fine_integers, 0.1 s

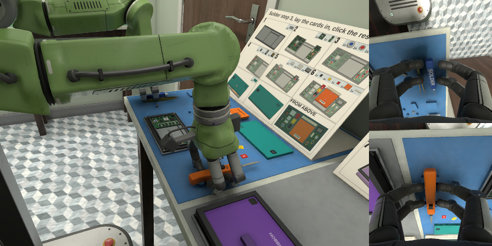R 361 -184 2, 17 0 -99, -1 100 0, 23, tips 18 -19 131, 18 20 131, -18 20 131, -18 -20 131. L 333 198 4, 13 -2 -99, 15 99 -1, 24, tips 18 20 131, 18 -20 129, -18 -21 130, -18 21 131. Base. Camera 147 -485 350, 36 77 -53, 92 -39 6
36063,-18423,247,-80,29689,-11,2255,1842,-1894,13085,1842,1961,13074,-1842,1977,13061,-1842,-1963,13097,33326,19817,390,2260,30059,-230,2445,1813,2024,13051,1842,-2022,12942,-1842,-2052,13008,-1842,2094,13059,0,0,0

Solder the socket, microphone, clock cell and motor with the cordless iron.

36076,-18429,126,-84,29692,-15,1342,1842,-1456,13081,1842,1454,13075,-1842,1470,13061,-1842,-1455,13098,33243,19829,73,2254,30066,-153,1709,1814,1627,13047,1842,-1696,13053,-1842,-1589,13058,-1842,1587,13060,11,2,0
